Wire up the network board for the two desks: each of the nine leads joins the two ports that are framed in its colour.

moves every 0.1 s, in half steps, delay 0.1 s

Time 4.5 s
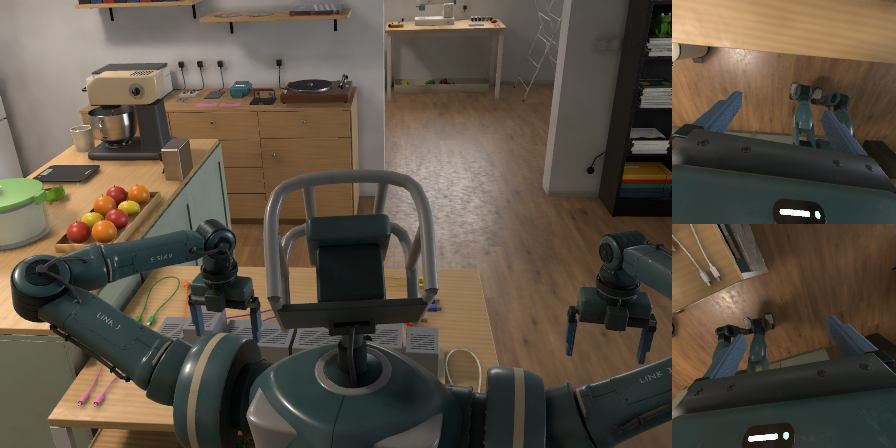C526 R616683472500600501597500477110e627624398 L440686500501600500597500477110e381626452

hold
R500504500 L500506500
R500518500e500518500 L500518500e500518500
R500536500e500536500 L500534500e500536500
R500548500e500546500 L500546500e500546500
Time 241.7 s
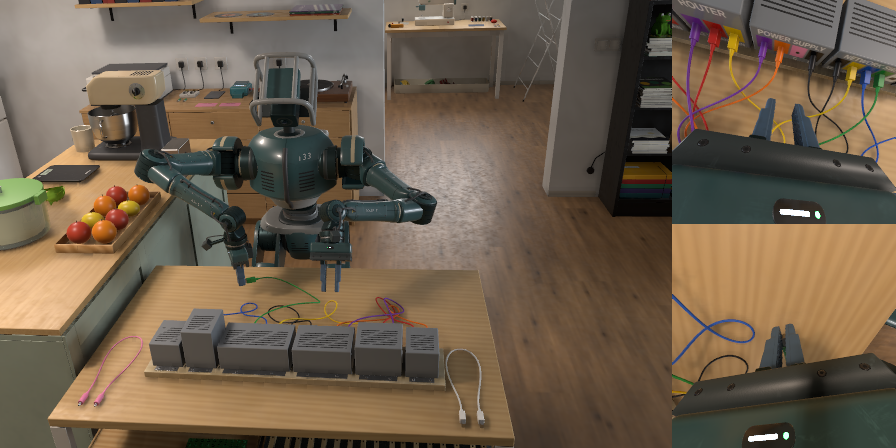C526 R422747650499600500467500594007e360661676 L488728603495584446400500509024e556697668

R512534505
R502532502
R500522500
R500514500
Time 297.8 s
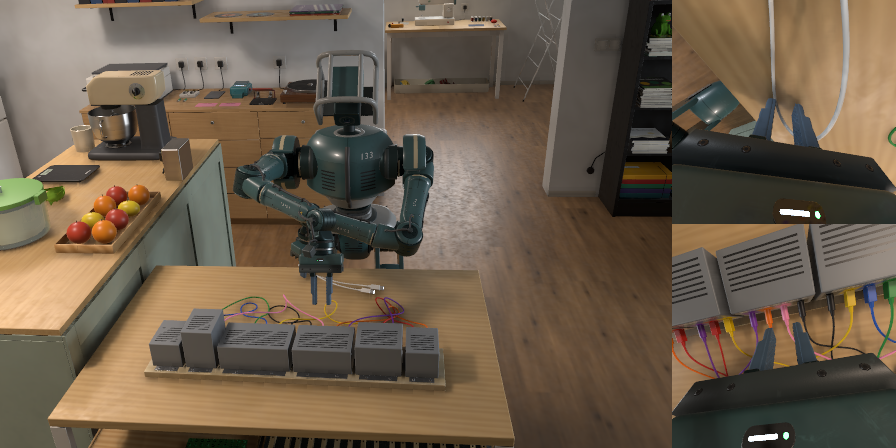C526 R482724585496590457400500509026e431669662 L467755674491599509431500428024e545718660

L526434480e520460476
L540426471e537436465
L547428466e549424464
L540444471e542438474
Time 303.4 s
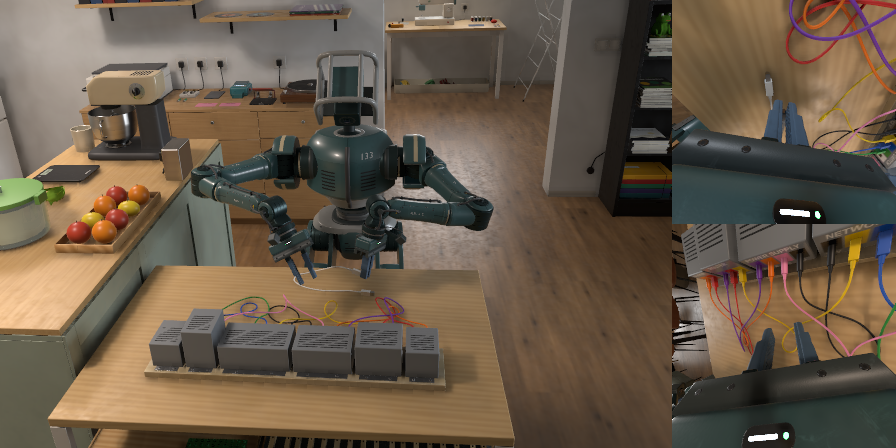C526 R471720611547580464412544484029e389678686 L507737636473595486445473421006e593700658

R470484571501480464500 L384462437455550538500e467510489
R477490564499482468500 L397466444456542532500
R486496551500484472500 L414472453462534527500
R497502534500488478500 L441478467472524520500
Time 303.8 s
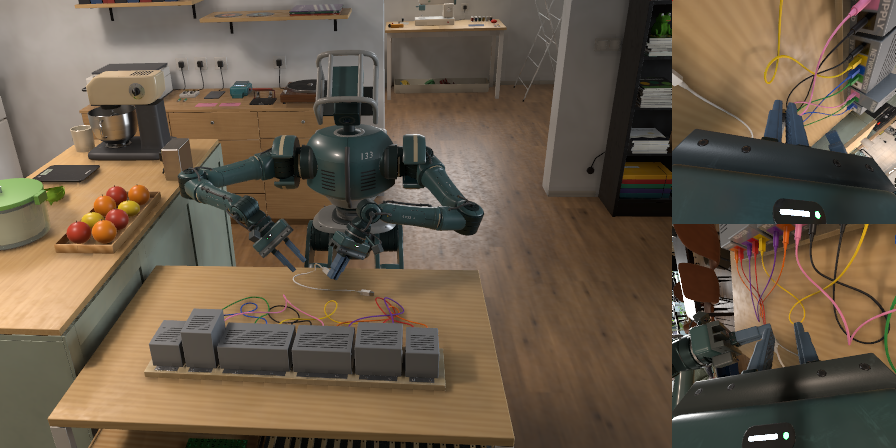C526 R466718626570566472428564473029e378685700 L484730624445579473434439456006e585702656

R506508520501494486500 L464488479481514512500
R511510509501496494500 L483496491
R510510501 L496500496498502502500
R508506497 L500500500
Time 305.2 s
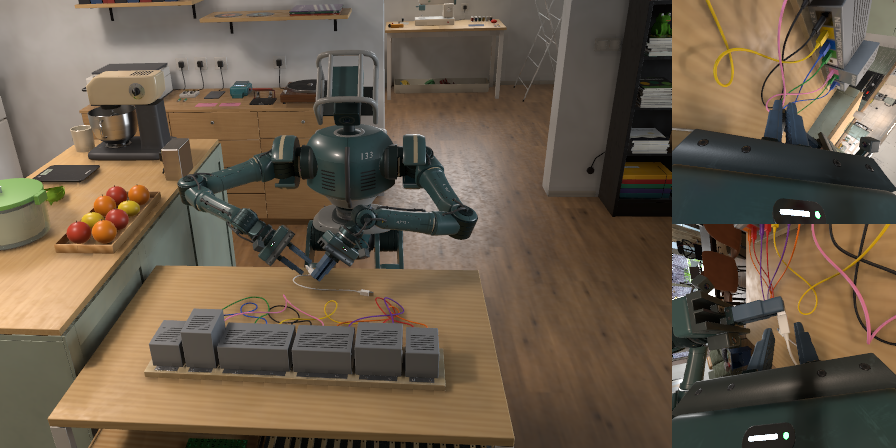C526 R474725628578558476437571468029e380690698 L477728620436571470436429470006e583703656

R520516494
R510506497
hold
hold
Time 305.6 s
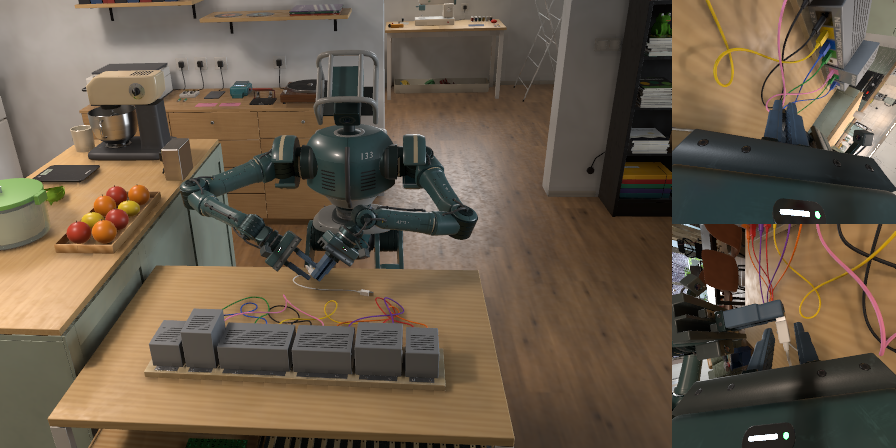C526 R476727628578558476437571468029e381691696 L477728620436571470436429470006e583703656

R498500500500500500472
hold
hold
hold
R500500500
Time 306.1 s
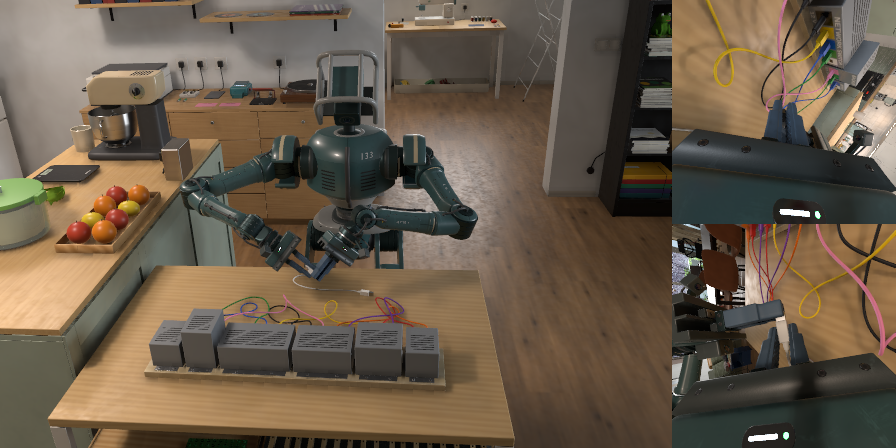C526 R476727628578558476437571468013e381691696 L477728620436571470436429470006e583703656

hold
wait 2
L500500500500500500518
hold
hold
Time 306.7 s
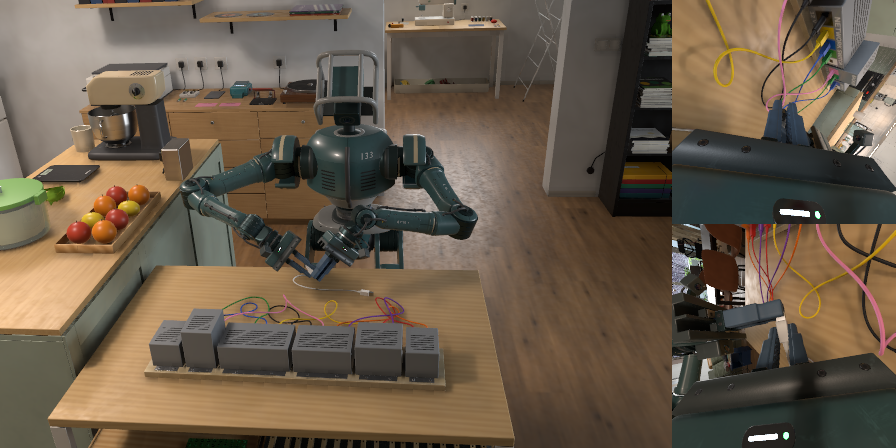C526 R476727628578558476437571468013e381691696 L477728620436571470436429470016e583703656

hold
L502498500
L506496500
R494502495500502504500 L512490497
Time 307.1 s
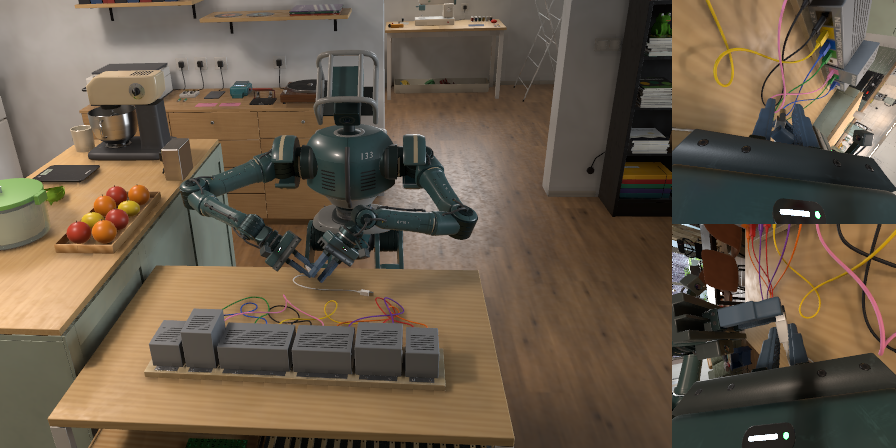C526 R476727628578558476437571468013e381691696 L477728620436571470436429470024e584703656

R483504487499506508500e500484498 L520484494
R464510473498512518500 L523480490498500498500
R438516457497520530500 L527478484496502496500
R413522441496528543500 L521482466489506489500
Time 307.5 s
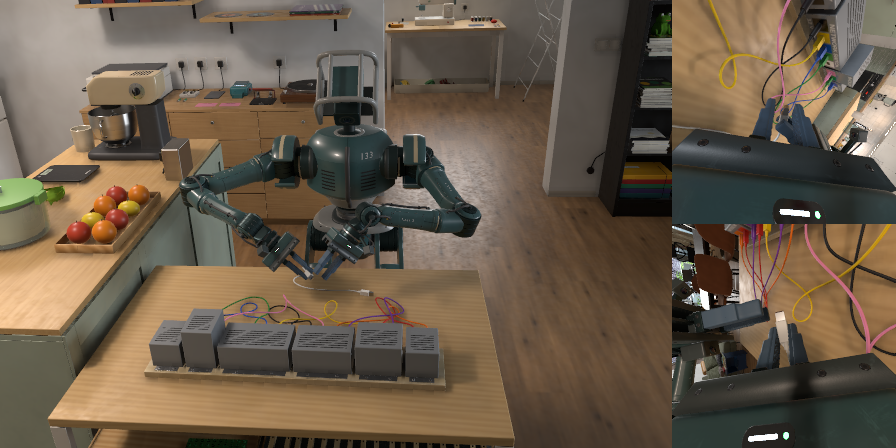C526 R471728624570565471429564472013e381687696 L482724618437571469435430471024e587701656

R394526427494534553500 L509490441478512478500
R385526421493538557500e514462477 L493502414469518464500e452456476
R381526420493538559500e522466470 L483510389460524453500e425450472
R389526425492536553500e527480464 L476514376455528448500e402454474
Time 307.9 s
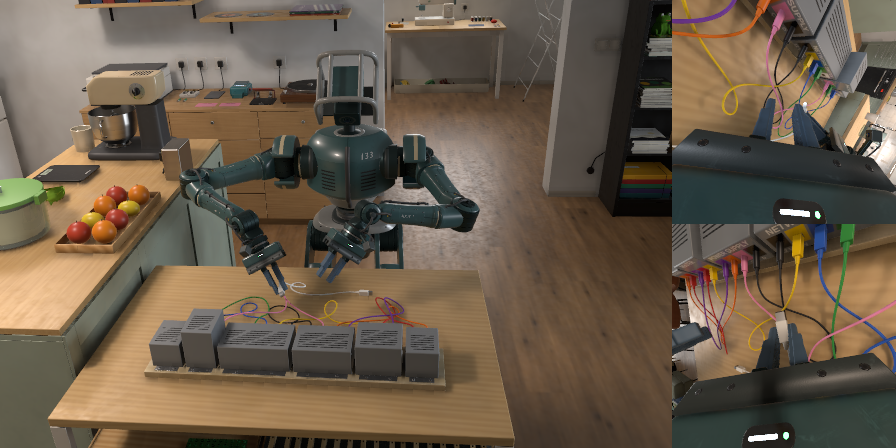C526 R448733608532583454405531491013e384679692 L483723604447576463420440490024e578693652

R406530432494530545500e529492461 L473516370457528443500e384458482
R431534442495522533500 L474516378461526443500e375462492
R458534455498512520500 L477518394468524449500
R479532470499506510500 L481522415474520458500
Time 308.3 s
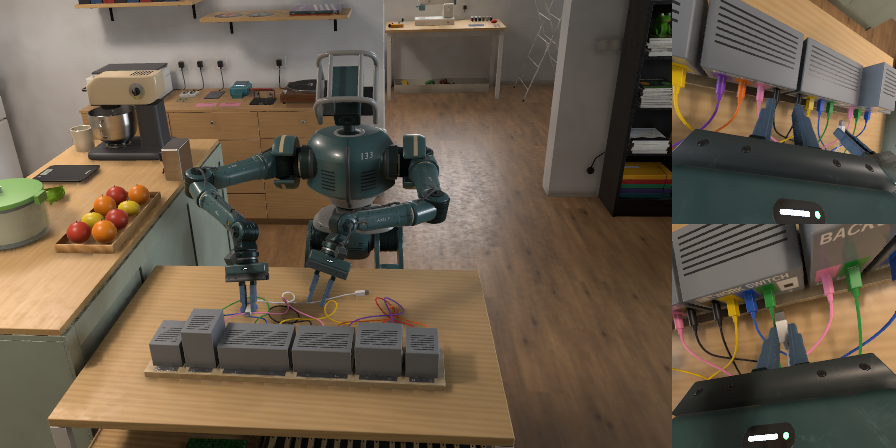C526 R430739594498585447400503509013e390679684 L477726578470581449405478521024e552685650

R493524483 L485530439482514471500
R499516490 L491534463486508481500
L497536482
R502502498 L500534494
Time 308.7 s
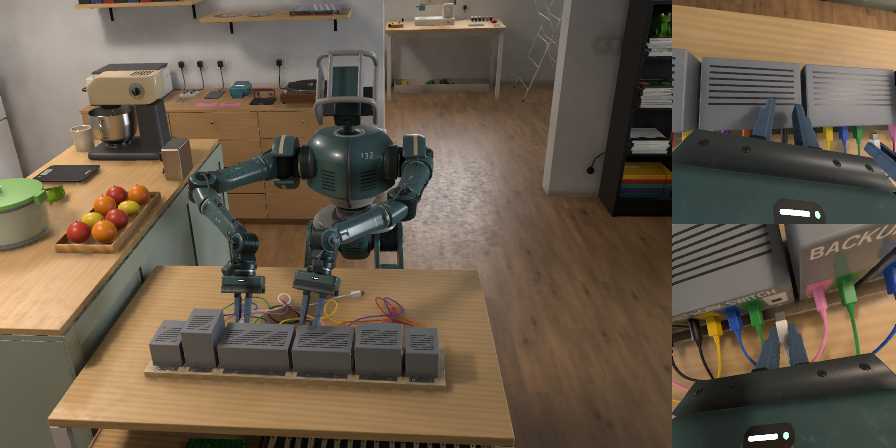C526 R428743591494584447401500511013e392681682 L475733567481579442405500531024e538687653

R500502500 L500524498
L500526500
hold
hold
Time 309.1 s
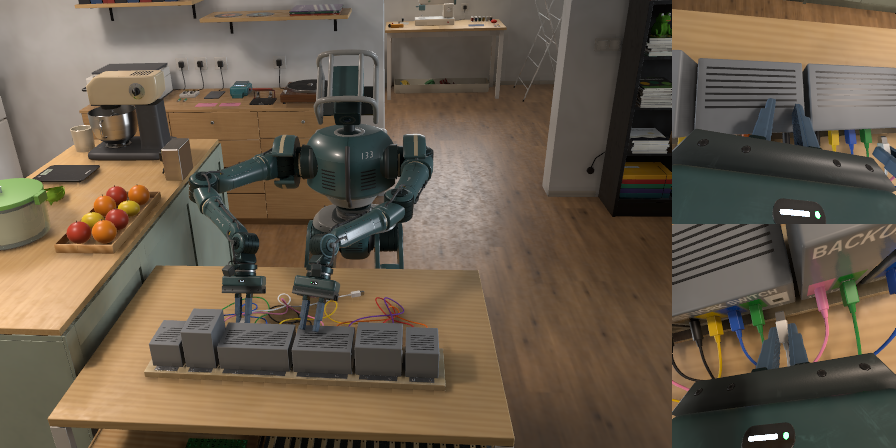C526 R428743591495584447401500511013e392681682 L475734567481578440405500531024e538688653

hold
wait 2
R498504496
R498504494
hold
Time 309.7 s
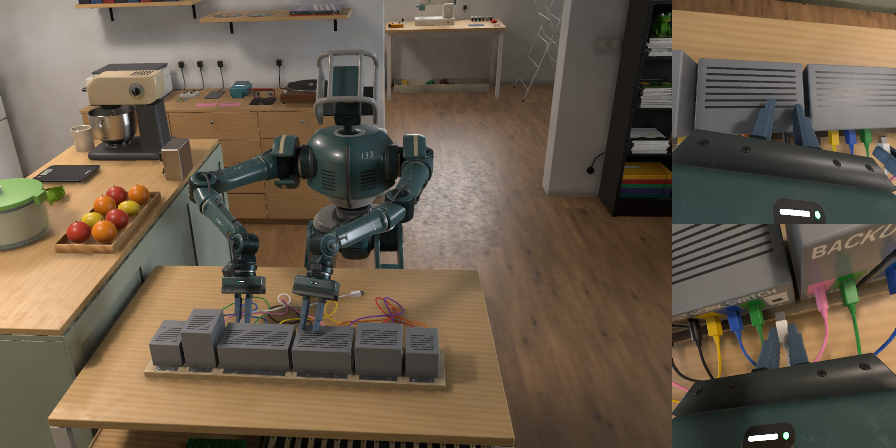C526 R428743591494584447401500511013e392681682 L475734567481578440405500531024e538688653

hold
hold
R499506488500498500500 L500532498
R496510480 L498538498
R496510478500498500500 L500544498
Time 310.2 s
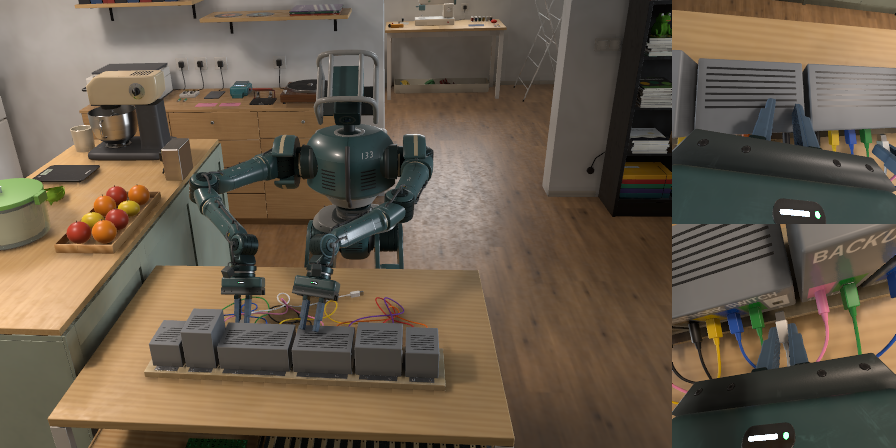C526 R428744589495584446400500510013e393682681 L475734567481577440405500531024e538688653

R498506478 L500550498
R498504478
R496506478
R496508478
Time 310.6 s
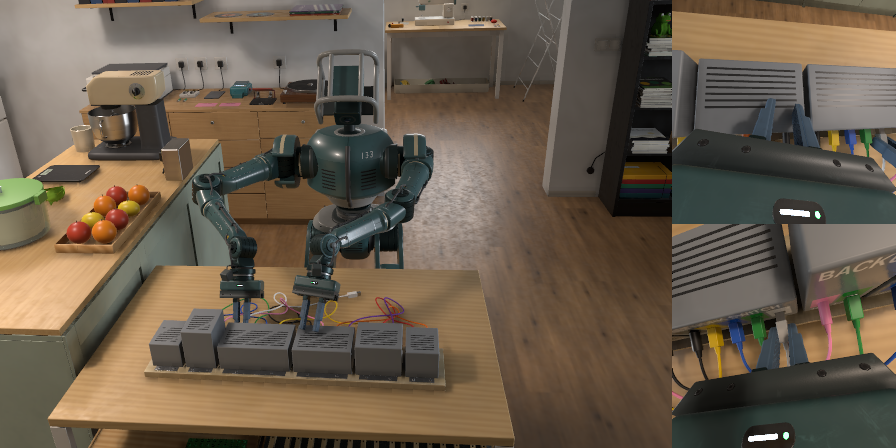C526 R427744586495584446400500509013e395683679 L475734567480577439405500531024e538688653

R496506476
R496506474
R494504472
R494506474
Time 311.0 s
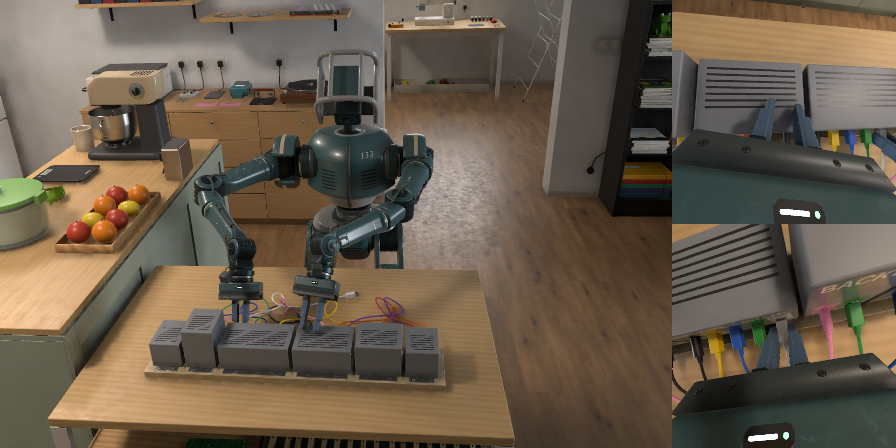C526 R427744584495585447400500509013e396683678 L475734567480577439405500531024e538689653

R494506476
hold
hold
R497504488
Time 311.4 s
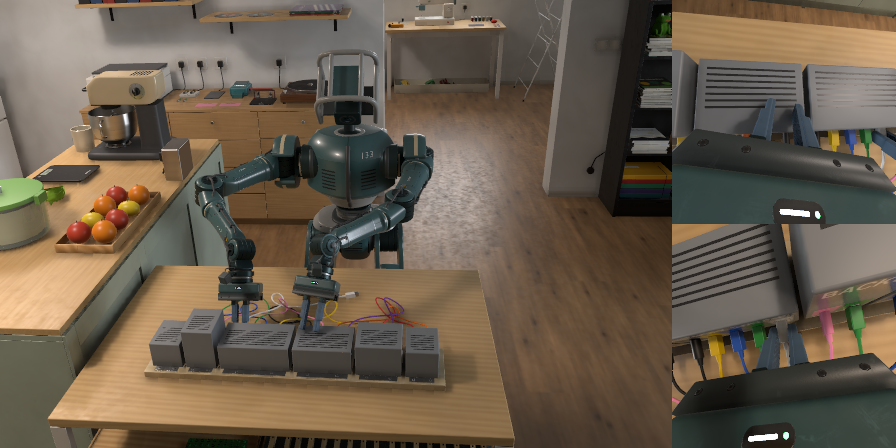C526 R427744584495585447400500509013e397683678 L475734567480577439405500531024e538689653

R498504496498500500510
R500504498498500500509
R500504498 L500550498
hold
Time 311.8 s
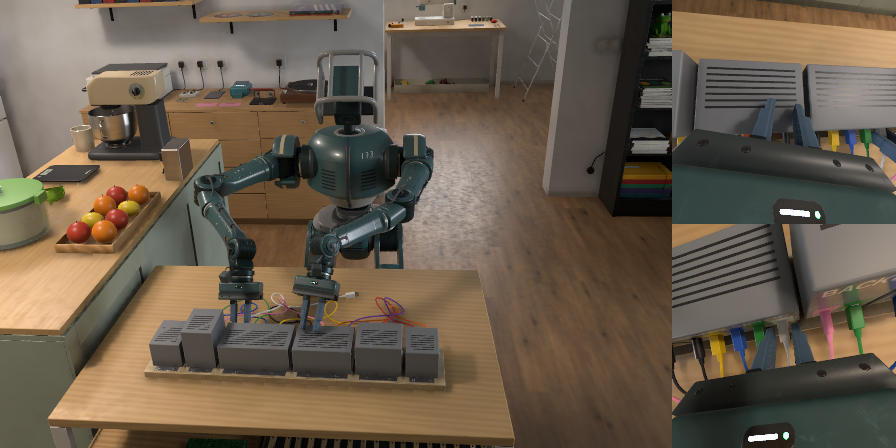C526 R427743584495584446400500509022e396683678 L475734567480577439405500531024e539688653

R498506496
R498500500 L500542500
R498488504502500500503e493484507 L500532500e494514504
R501470514e487474513 L500510504e500498500
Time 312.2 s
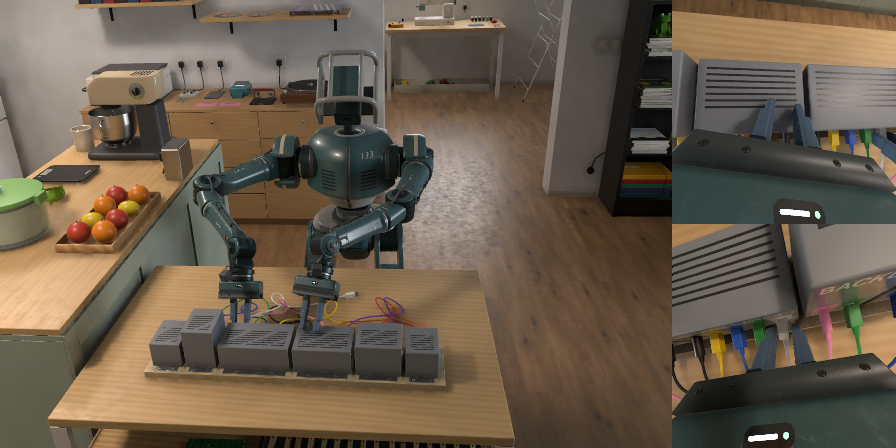C526 R427742585495584446400500509025e395682679 L475734567481577440405500531024e539689653

R502452524 L503488508506502498500e510482497
R502442530500500500500 L508466523506506496500
R504442530 L517452541507512491500
R504458524 L530474570513522483500
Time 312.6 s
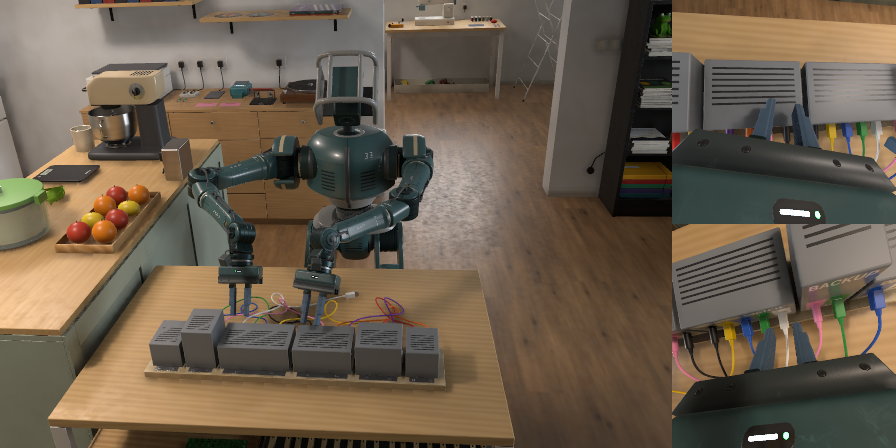C526 R428731590495584446400500509025e390676684 L477728571481580444406502535024e545684651

R501476514 L544500597518532474500
R500490506 L554520620521540468500e590488491
Re500498500 L561528631523546466500e584488497
Re500504500 L564532639527550466500e576494502
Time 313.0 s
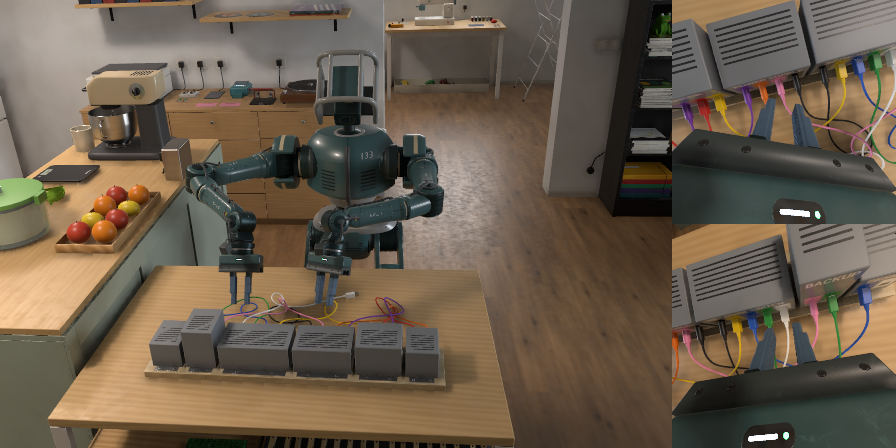C526 R428727592495584446400500509025e389675685 L487729595486590460422514560024e563681649

Re500504500 L564534639530552469500e569500506
L564532641532554473500e565506507
L564530639532554475500e559508509
L557528628528550480500e547506508
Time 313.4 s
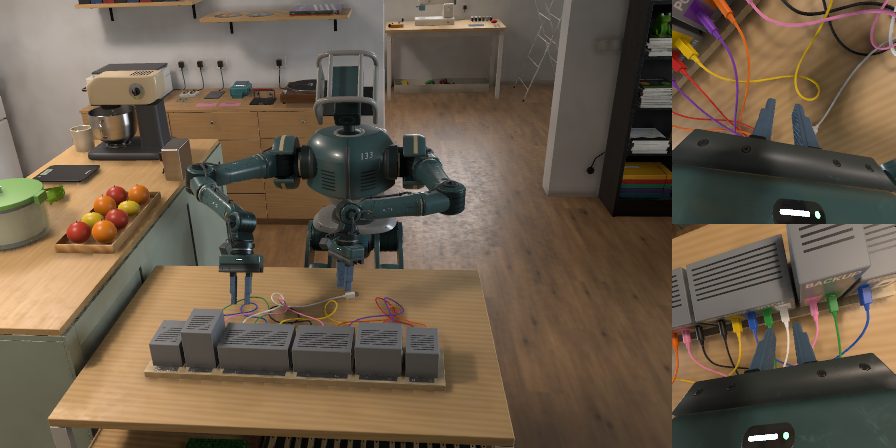C526 R428727592495584446400500509025e389675685 L500736624493598484454511588024e577682651

L549524610527542484500
L537516577519530490500
L522510548513518493500
L510506523508510495500
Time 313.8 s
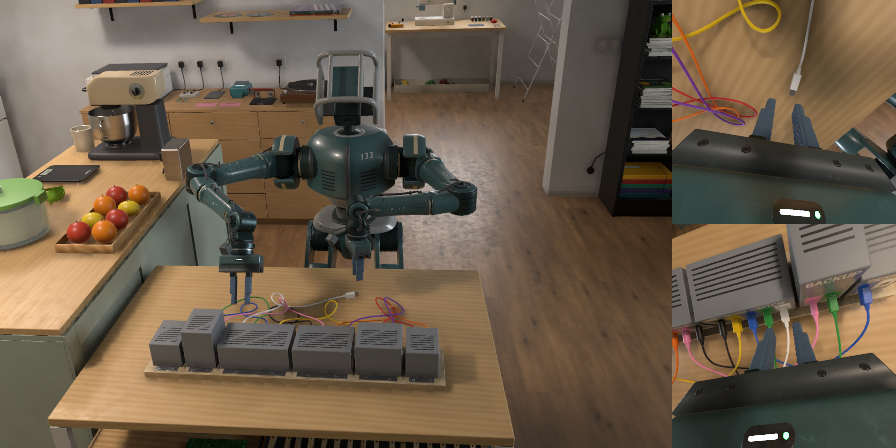C526 R428727592495584446400500509025e389675685 L508739641499600498476501597024e583683652

L503504510
hold
R500500500
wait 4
R500498502
hold
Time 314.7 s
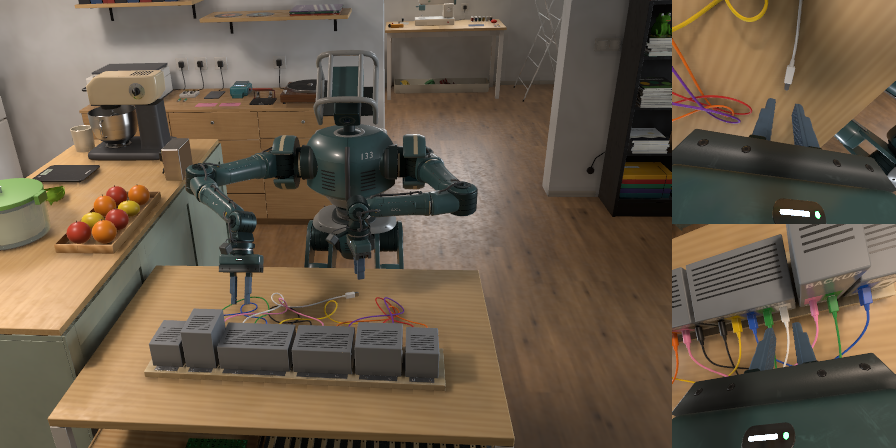C526 R428727592495584446400500509025e389675685 L508739642500600500478500597024e583683652

hold
hold
L498512502500498500500
L496524502500496500500
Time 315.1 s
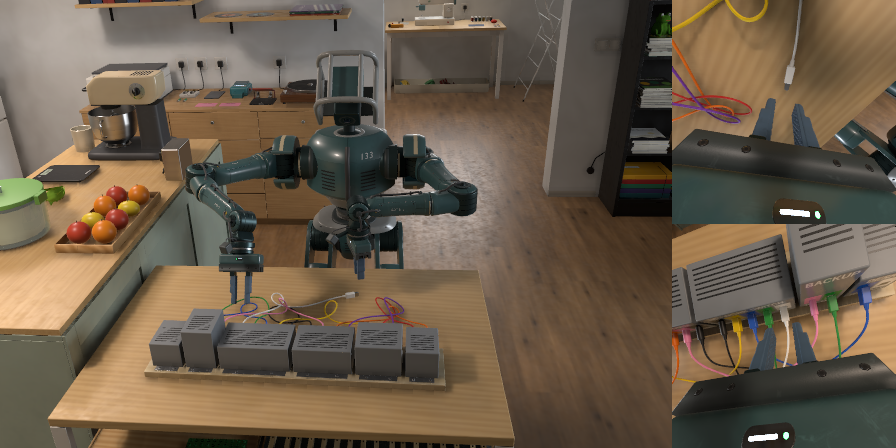C526 R428727593495584446400500509025e389675685 L508740642500600500477500597024e583684652

L496544502500496500500
L496558500500496502500
L496560500
L498552500
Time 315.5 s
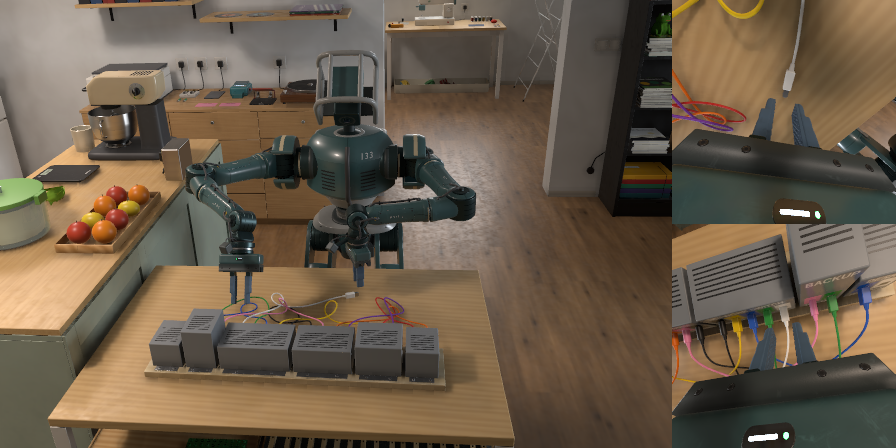C526 R428727593495584446400500509025e389675685 L508750642500600500475500597024e582690652

L500536500
L500524500
hold
hold
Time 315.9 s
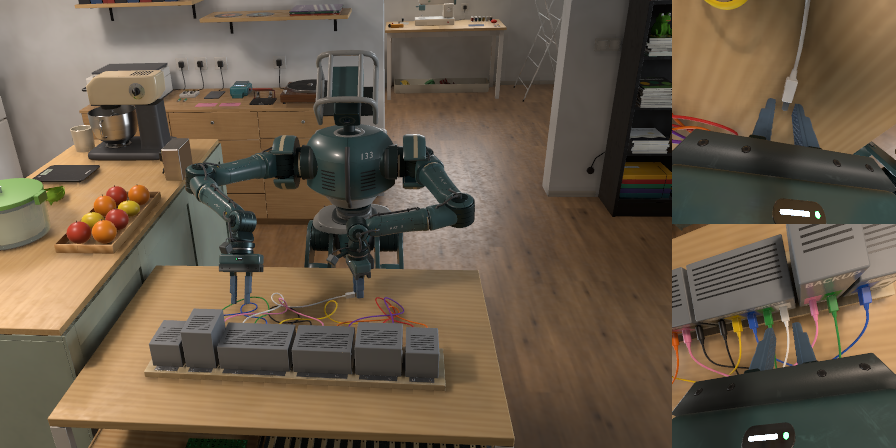C526 R428727593495584446400500509025e389675685 L507757642500600500475500597024e582693653

L500500500500500500475
hold
hold
hold
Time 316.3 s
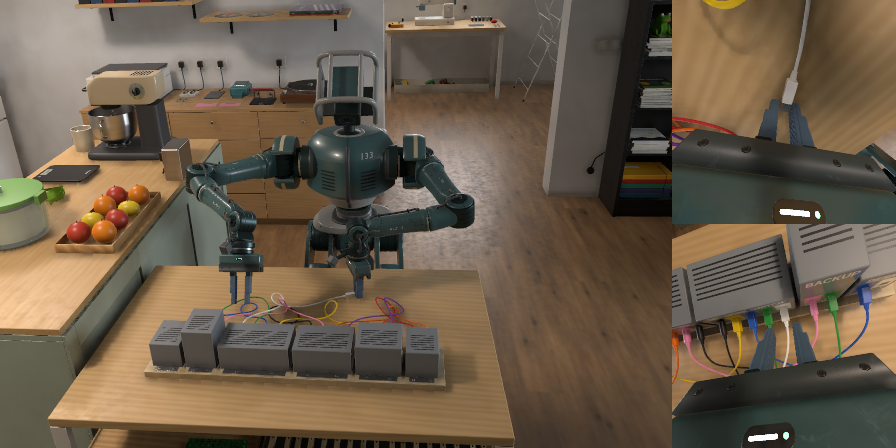C526 R428727593495584446400500509025e389675685 L507757642500600500475500597008e582693653

hold
hold
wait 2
R504498504500498498500 L500492500
R511496507501496494503 L500482500
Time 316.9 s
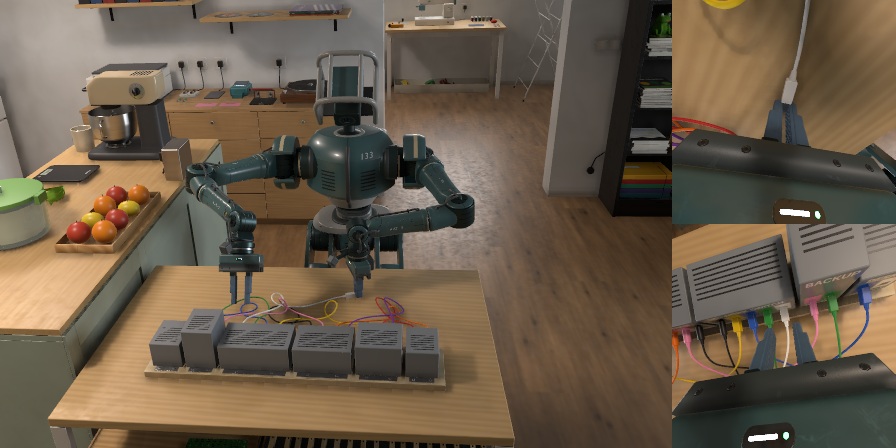C526 R428727593496584446400500509025e389675685 L507756642500600500475500597006e582693653

R519494512501492486500 L500468500e502478498
R528494520502488480500 L498456498498502500500e504472498
R536490525504484476500 L491448491496510504500e502470498
R543488529506482473500 L482448479493522509500
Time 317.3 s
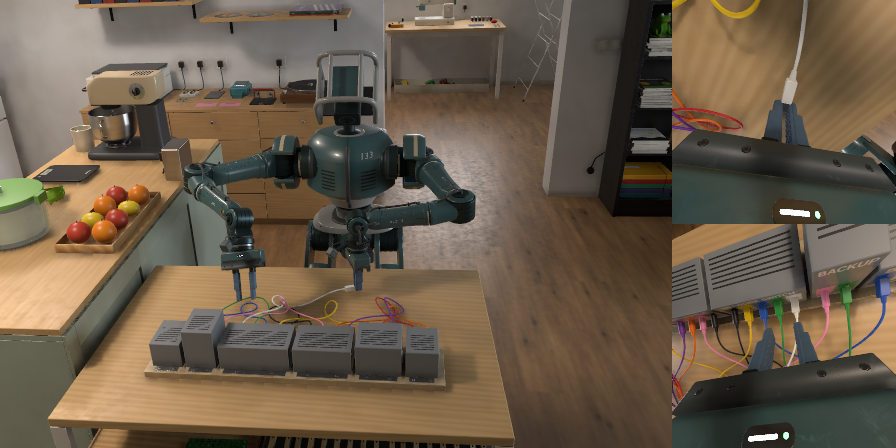C526 R434725597511585448401514501028e386676688 L507748642498600499477501597006e582688652

R545486530505482469500 L469454462485538517500
R545486530505482469500 L458462449480554524500
R545484530503480470500 L449468438474564526500
R545484532503480470500 L444472432468568527500
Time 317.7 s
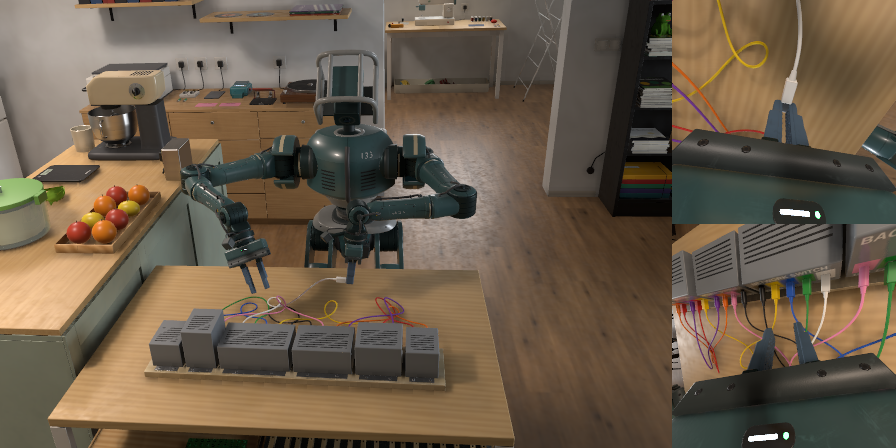C526 R444723603536582455407535488028e383679692 L498739632481598489512513598006e583686652

R545484532505480469500 L440472433462570527500
R545484532505480469500e495512510 L440472433456568526500e498510500
R543484533505482469500 L442470431452564524500e498510500
R543482531503482470500 L442470433450562520500e492512499
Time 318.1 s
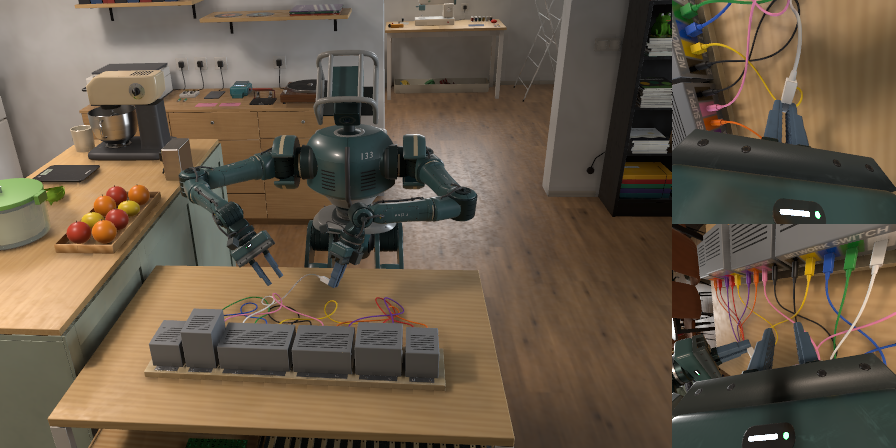C526 R453719610560572465420555477028e382682695 L486733617456586477551546573006e582688652

R544488526504482472500 L449472440451554518500e492512499
R544494522504484476500 L456476450457546516500
R539502515502488482500 L469482464469532511500
R535508507501494488500 L480490480480518506500
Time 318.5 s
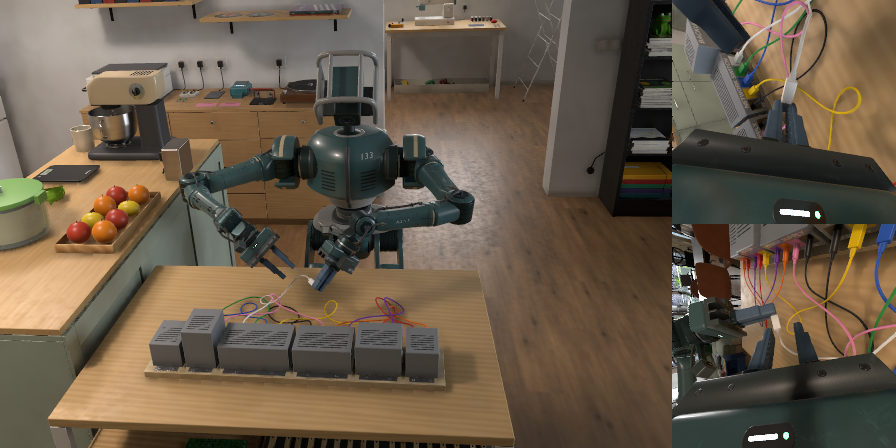C526 R462718615575561474434569470028e382687694 L477728606438573471564568536006e580690652

R524510502501496494500 L491496491490508503500
R516508499
R508506497
L500502502500500500500
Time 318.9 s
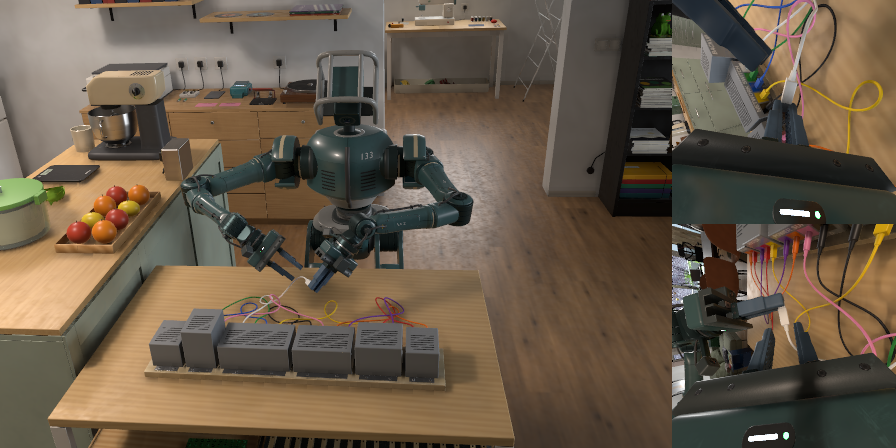C526 R466720615577559476436571470028e383688693 L476728605436571470564571530006e580691652

hold
L500500500
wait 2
R508508497
R520516494498498500500
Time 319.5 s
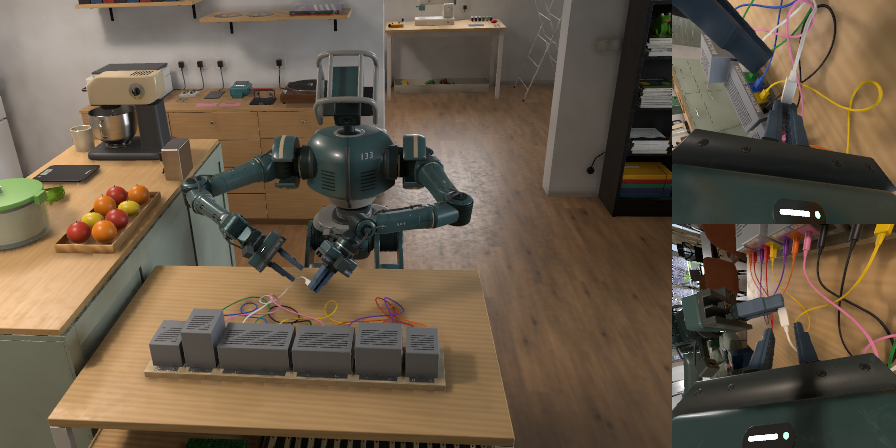C526 R466720615577559476436571470028e384688692 L476728605436571470564571530006e580691652

R531526489
R535528487500498500500
R531524491500498500500
R520516494
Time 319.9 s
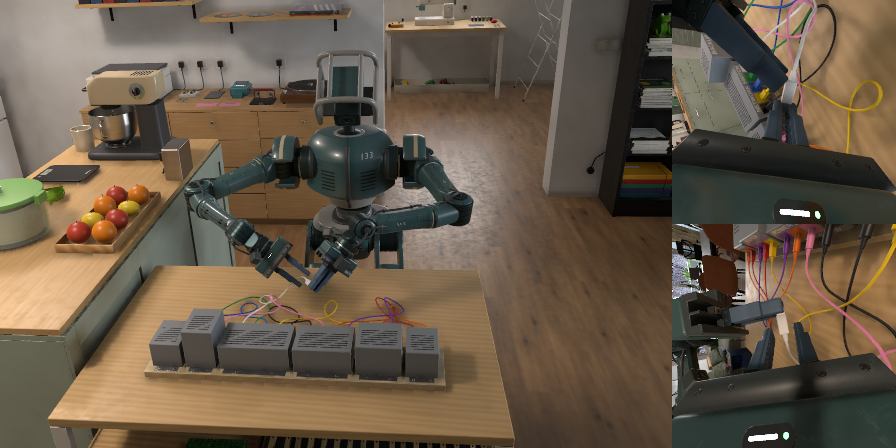C526 R473725613577559477437571468028e388691688 L476728605436571470564571530006e580691652

R508508497
hold
hold
R500500500500500500472
hold
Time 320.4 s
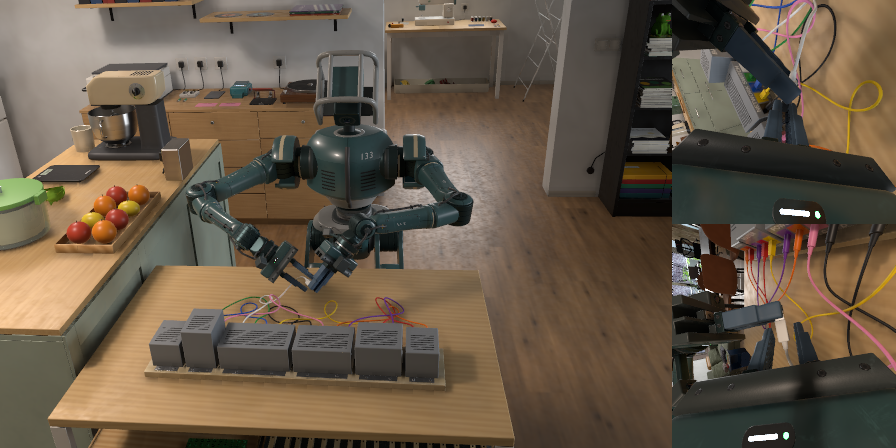C526 R475727612577559477437570468028e388692687 L476728605436571470564571530006e580691652

hold
hold
hold
hold
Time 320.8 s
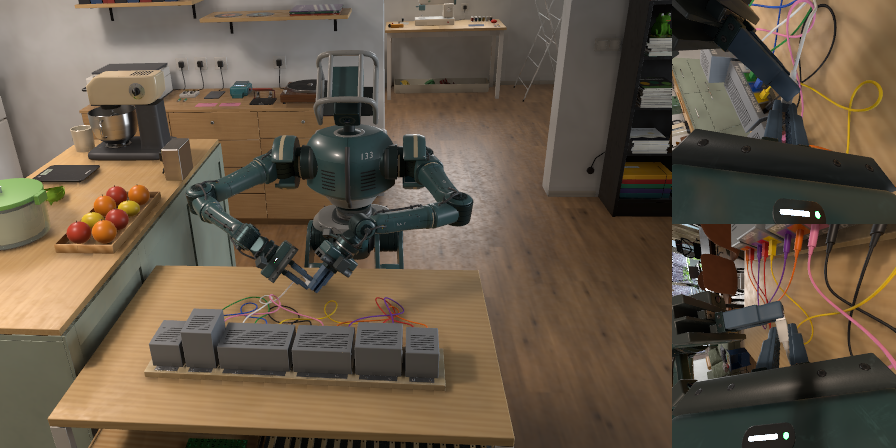C526 R475727612577559477437570468013e388692687 L476728605436571470564571530006e580691652

hold
hold
R500500500 L500500500500500500518
hold
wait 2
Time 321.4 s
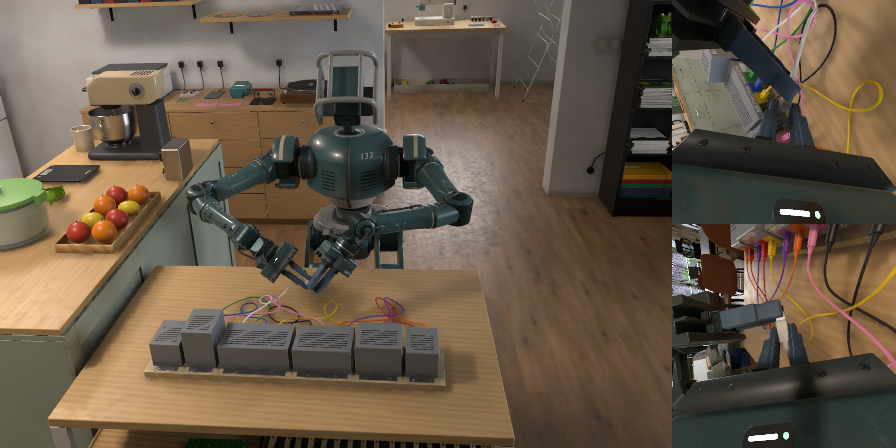C526 R475727612577559477437570468013e388692687 L476728605436571470564571530025e580691652

hold
hold
L504498500
L508494499
R492500499500502502500 L514488497
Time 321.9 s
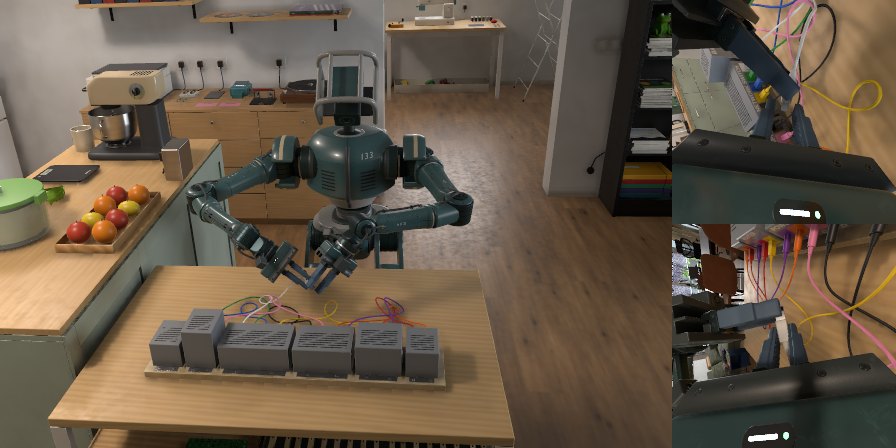C526 R475727612577559477437570468013e388692687 L476727605436571470564571530024e580691652

R480504498500504504500 L522482496
R453508494499508512500e485482515 L527478488498502498500
R423512488498512520500e478470524 L526478478491506491500
R394512485496518528500 L517484458480510480500
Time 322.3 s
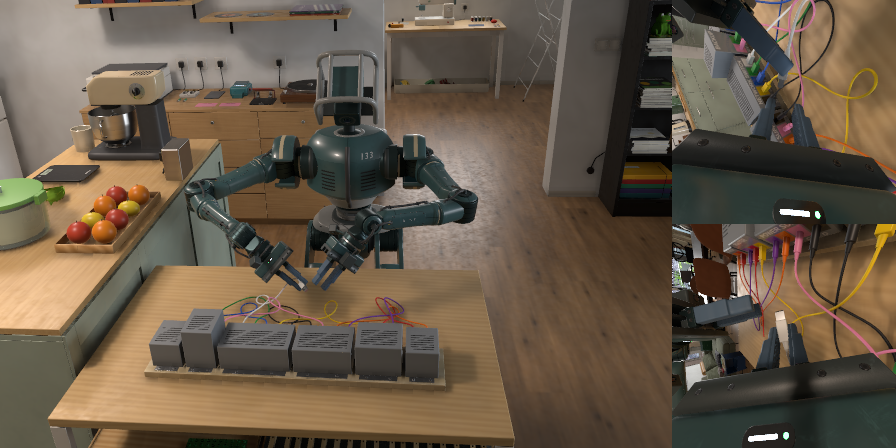C526 R465728611571565472429564471013e385688690 L482723602438572469566570527024e583688653

R372518483495522535500 L501496440469518466500
R360518482495524537500 L487508419458524453500
R354520480495526539500 L478514404451530442500
R354518480495526539500e481480532 L474516400452532436500
